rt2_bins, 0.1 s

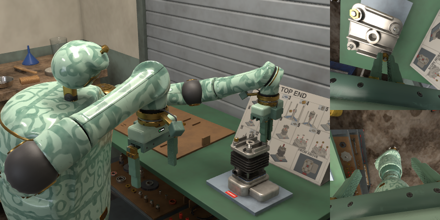R 400 -232 345, 0 0 -100, -44 -90 0, 110. L 629 275 208, 0 -1 -100, 57 82 -1, 12. Base. Camera 647 -1035 833, -24 89 -38, 97 25 -3

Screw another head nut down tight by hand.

0 128 128 128 128 128 128 0 128 128 128 128 129 123 255 128 128 128
